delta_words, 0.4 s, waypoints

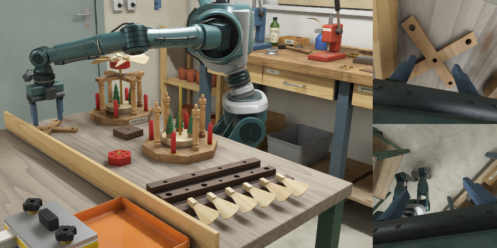R -130 140 2121, 0 100 0, 3 0 100, 110. L -456 458 1408, 0 100 0, 73 0 68, 76. Base. Camera 500, 0 32 95, 100 -1 0

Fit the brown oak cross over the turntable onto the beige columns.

R right 1 up 1 near 1 L down 24 B500500500
